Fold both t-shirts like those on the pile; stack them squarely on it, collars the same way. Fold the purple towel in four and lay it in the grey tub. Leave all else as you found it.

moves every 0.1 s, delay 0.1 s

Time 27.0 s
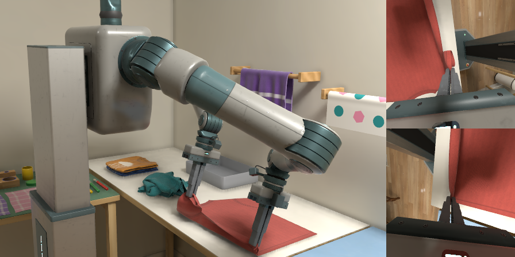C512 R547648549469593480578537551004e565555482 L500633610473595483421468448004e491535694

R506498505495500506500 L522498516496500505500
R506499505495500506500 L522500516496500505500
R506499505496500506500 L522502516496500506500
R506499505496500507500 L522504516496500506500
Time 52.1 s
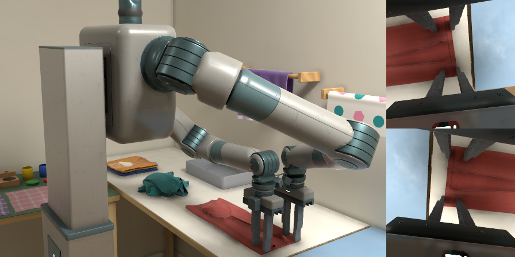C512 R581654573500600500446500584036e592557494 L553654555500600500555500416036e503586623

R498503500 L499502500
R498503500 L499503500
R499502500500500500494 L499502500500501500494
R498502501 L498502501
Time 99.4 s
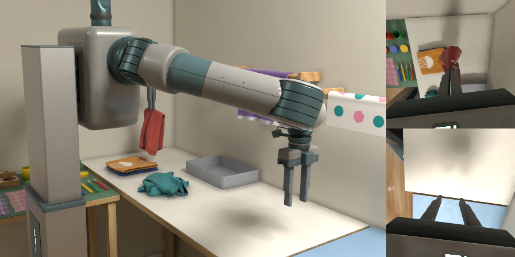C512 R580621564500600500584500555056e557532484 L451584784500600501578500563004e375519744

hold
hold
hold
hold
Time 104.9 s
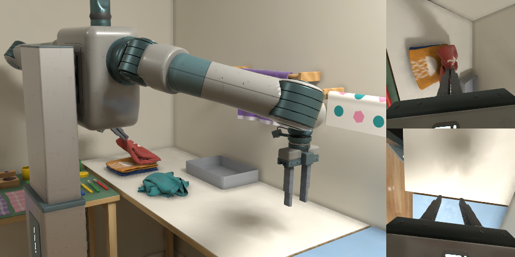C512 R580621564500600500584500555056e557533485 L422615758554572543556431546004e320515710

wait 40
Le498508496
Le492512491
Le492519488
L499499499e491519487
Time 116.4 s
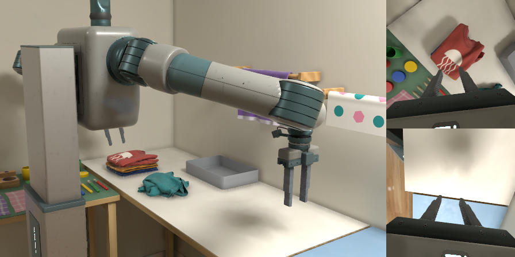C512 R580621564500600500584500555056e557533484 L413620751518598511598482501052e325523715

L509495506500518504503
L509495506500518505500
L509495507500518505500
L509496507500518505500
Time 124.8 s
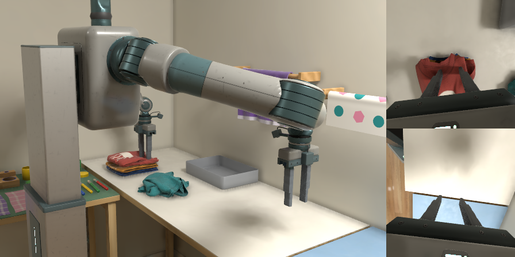C512 R580621564500600500584500555056e557532484 L443643770499600500563501422053e381523745

L499500499500500499509
hold
hold
hold
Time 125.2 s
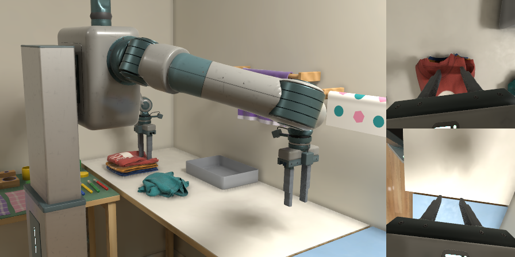C512 R580621564500600500584500555056e557532484 L443643770500600500563500422061e380523745

L499500499500500500509
hold
hold
hold
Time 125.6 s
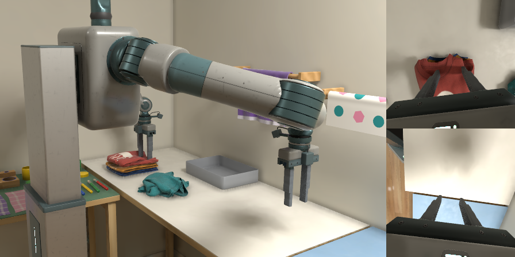C512 R580621564500600500584500555056e557532484 L443643770500600500563500422070e380523745

L499500499500500500508
hold
hold
hold
L499499499500500500509
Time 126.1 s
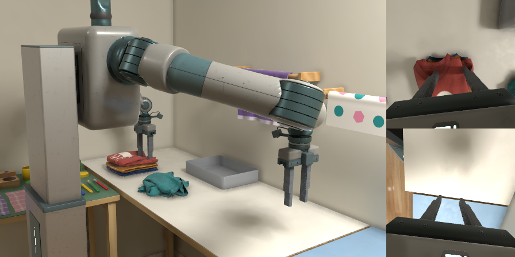C512 R580621564500600500584500555056e557532484 L443643770500600500563500422078e380523745

hold
hold
L500500500
L500500500500500500504
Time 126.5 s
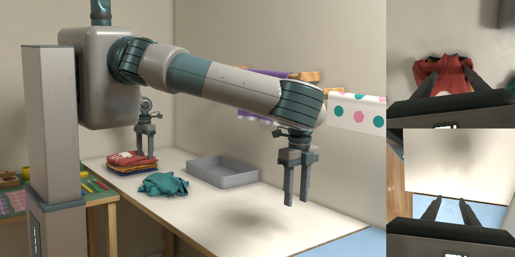C512 R580621564500600500584500555056e557532484 L443643770500600500563501422086e380523745

L500500499
hold
hold
hold
L500499499500500499497
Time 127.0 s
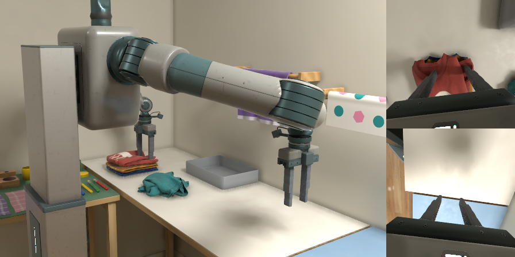C512 R580621564500600500584500555056e557532484 L443643770499600501563501422090e381523745

L500499498500500499492
L501499498
L502500497499500500495
L502500496
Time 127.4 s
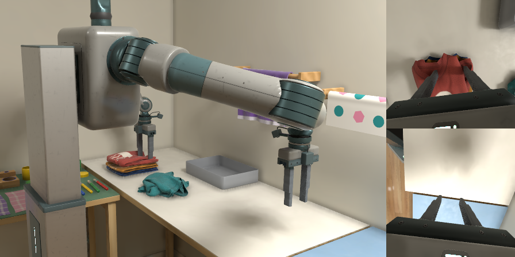C512 R580621564500600500584500555056e557532484 L443643770500600501563500422082e380523745

L502500496499500500495
L502499496
L502499496500500499494
L502499496
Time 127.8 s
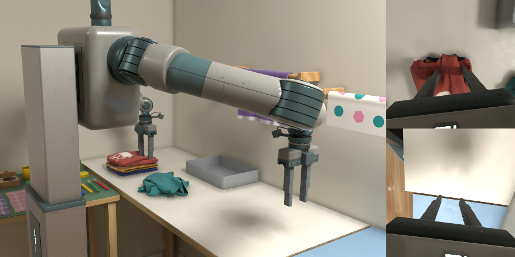C512 R580621564500600500584500555056e557532484 L444643769500600500563500422073e381523745

L502499496500500499497
L501499496
L501499497
hold
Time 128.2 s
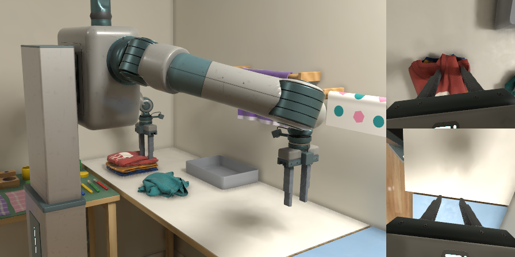C512 R580621564500600500584500555056e557532484 L445643768501600500563500422064e381523745

hold
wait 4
L499495499
L499490498
L500482499
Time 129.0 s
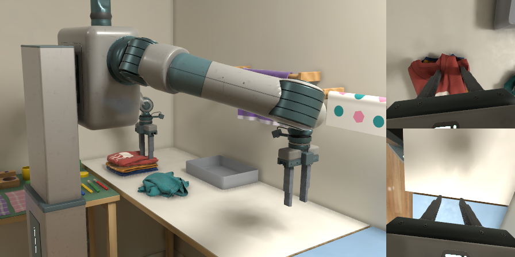C512 R580621564500600500584500555056e557532484 L445642767501600500563499422064e381523745

L500478499500500501490
L501480500500500501477
L503486500500500501460
L505493501500500500468
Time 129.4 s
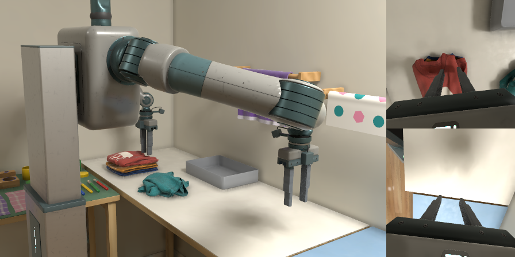C512 R580621564500600500584500555056e557532484 L445636767500600500563500422027e378521745

L507498502500500500487
L505505501
L503512499
L501515498
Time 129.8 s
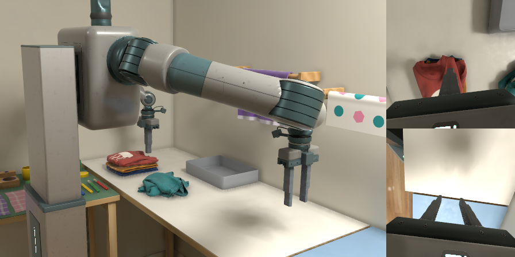C512 R580621564500600500584500555056e557532484 L447636768500600500563500422000e380521745

L500513498
L500508499
hold
hold
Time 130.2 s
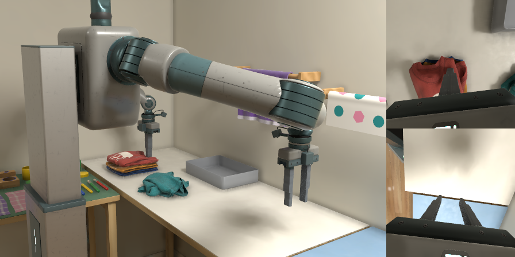C512 R580621564500600500584500555056e557532484 L448640768500600500563500422000e382523746

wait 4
L500499499
hold
hold
L499500499
L499502499
L499504499
L500506499
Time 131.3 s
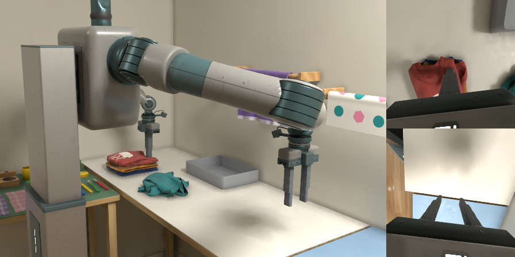C512 R580621564500600500584500555056e557532484 L448641767500600500563500422000e383523746

L500506500501500500500
L499506500e506500501
L499506500
L499506500
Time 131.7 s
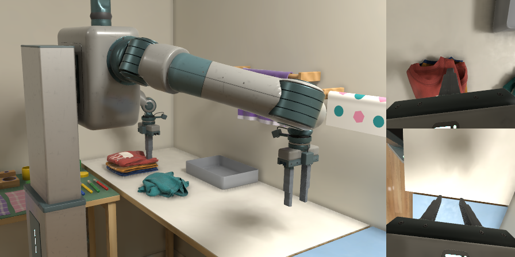C512 R580621564500600500584500555056e557532484 L448643767500600500563500422000e384524746

L499498499
L499498500
hold
hold
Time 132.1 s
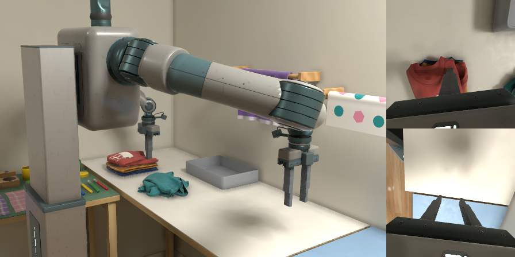C512 R580621563500600500584500555056e557533484 L448643767500600500563501422000e384523746

hold
L499499499
hold
L500500498
L501500497
L502499495
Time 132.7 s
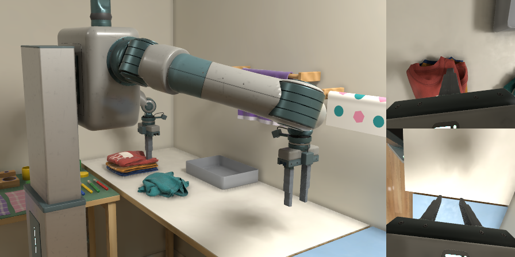C512 R580621564500600500584500555056e557533484 L448643767500600500563501422000e384523746

L502499494500500499500
L503499493
L503499493
L503499493
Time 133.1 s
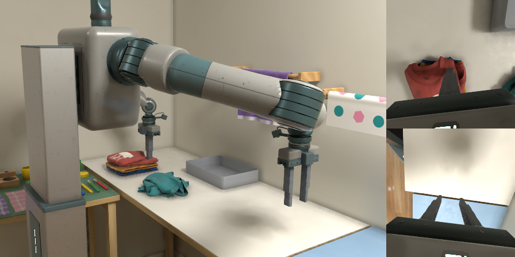C512 R580621564500600500584500555056e557533484 L449643766500600500563500422000e384523746

L503499493
L503499493
L503499492
L502499493
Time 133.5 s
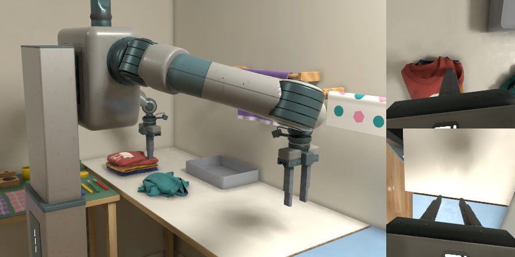C512 R580621564500600500584500555056e557533484 L450643764500600500563500422000e385523746

L502499495
L501499497
hold
hold
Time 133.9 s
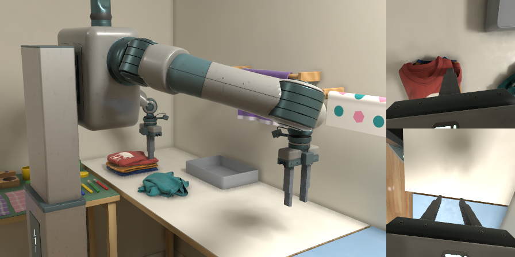C512 R580621564500600500584500555056e557533484 L451643762500600500563500422000e385524746

hold
L499492499
L499485500
L499473500499500500500
L499466499499500500516
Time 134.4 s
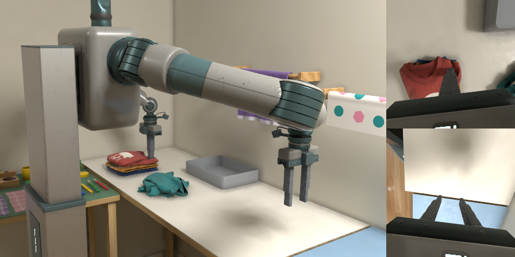C512 R580621564500600500584500555056e557533484 L451641762500600500563500422000e384523746

L499461496499501500500
L498461493500503500515
L497462488500504500500
L495464484500504500513
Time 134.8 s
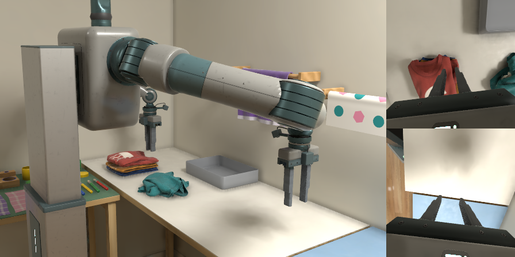C512 R580621564500600500584500555056e557533484 L451629761501600500562499421030e378519745

L495466479500504500500
L493469476500503501512e486490497
L493471473500503501500
L493473472499503501506
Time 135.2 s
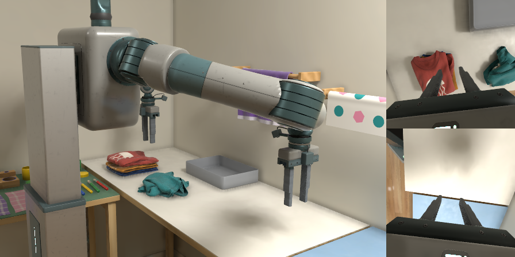C512 R580621564500600500584500555056e557533484 L449617755501600500558500419055e371516743

L494478475499503500500
L495484480
L496491488
L497496494500501500500
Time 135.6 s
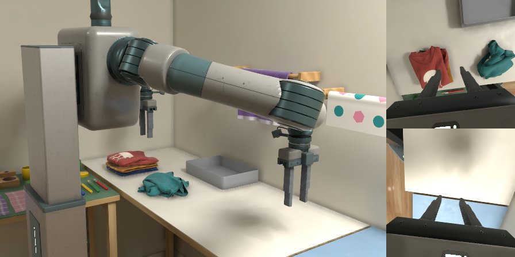C512 R580621564500600500584500555056e557533484 L447609746501600500555500417061e366514742

hold
hold
hold
R493499507501500501500
R486500515503500502496
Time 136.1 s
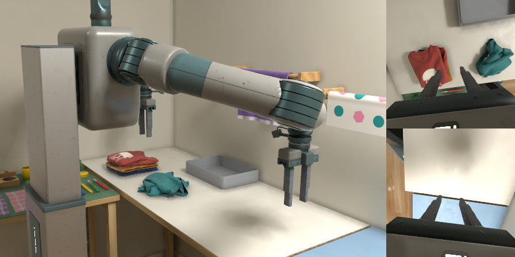C512 R580621564500600500584500555056e557533484 L447608745500600500555500416061e366514742

R476500527505500503500
R470500535507500504497
R465500541508500505500
R464501542508500505500
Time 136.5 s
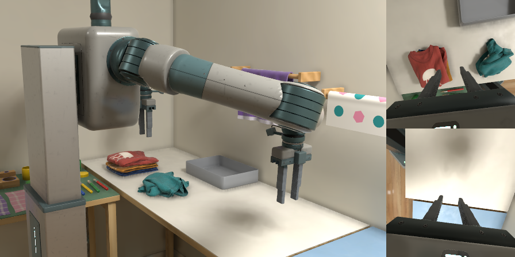C512 R574621571497600505584500555049e558535487 L447608745500600500555500416061e366514742

R463501542508500505500
R463502541508500505495
R463501542508500505500e507513522
R463502541508500505500e507513524
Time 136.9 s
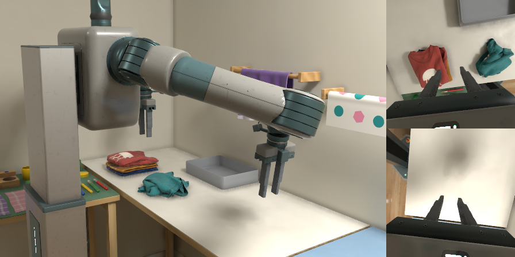C512 R561622586491599514584500555044e560540493 L447609745500600500555500416061e366514742

R463502541508500505500
R463503541508500505495 L500499499
R463503541508500505500
R463503540508500505500
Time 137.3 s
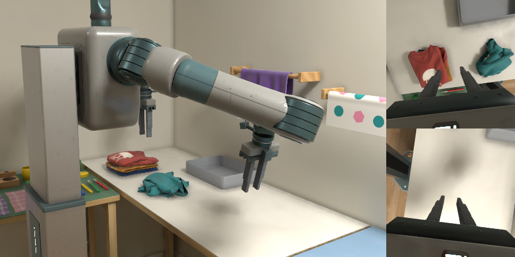C512 R549623601485596523584500555039e562545502 L447609745500600500555500416061e366514742

R462504540508500505500
R462505539508500505497
R462506540508500505500
R463507539508500505500
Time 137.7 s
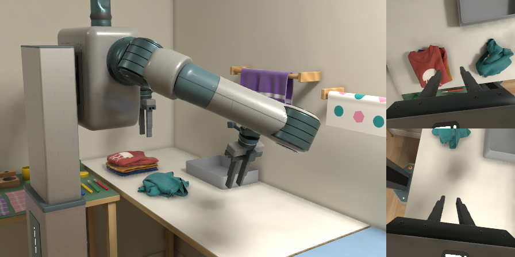C512 R536624616479593531584500555036e563552511 L447608745500600500555500416061e366514742

R463509539508500505500
R463510538508500505497e494524528
R463511537508500505500
R463511537508500504500
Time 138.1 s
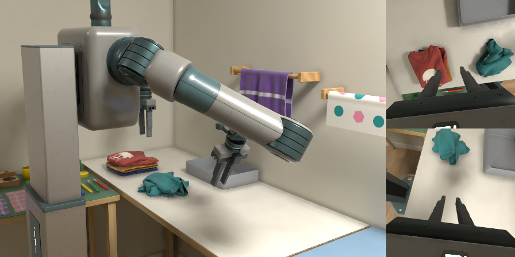C512 R523628630474588539584500555033e561562521 L447608745500600500555499416061e366514742

R463512537507500504500
R463513536507500504497
R463513536508500505500
R464514534508500504500
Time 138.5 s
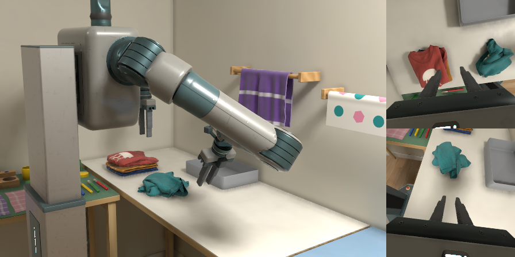C512 R510632643469583547584500555030e557571531 L447609745500600500555499416061e366514742

R469511529507500504500
R477509522505501503500
R486505512
R494502505
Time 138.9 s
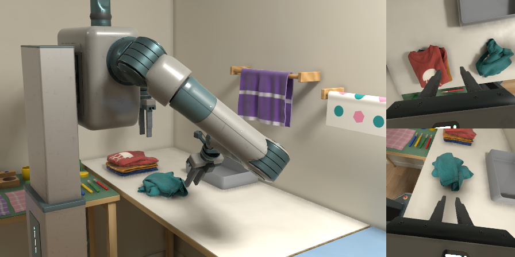C512 R499637654465577553584500555030e551580539 L447609745501600500555499416061e366514742

hold
hold
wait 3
R501499497
hold
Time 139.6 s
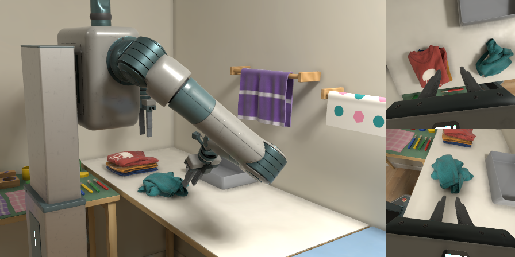C512 R498637656465577554584500554030e550581540 L447609745501600500555499416061e366514742

hold
hold
hold
R498499503
R496498507500500500497
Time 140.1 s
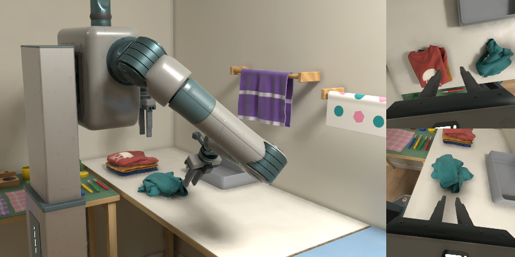C512 R498637655465577554584500554030e550581539 L447609745500600500555499416061e366514742

R493497514
R491497518
R489497521
R488498521
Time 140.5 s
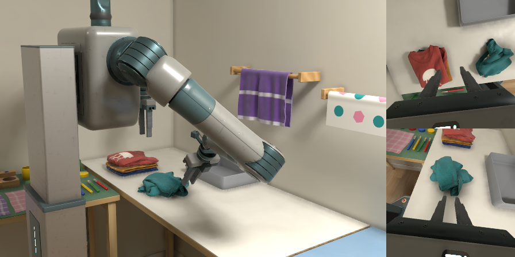C512 R496637660465577554584500554027e549582544 L447609745500600500555499416061e366514742

R487498521501499500500
R487500520
R488504519
R488509517
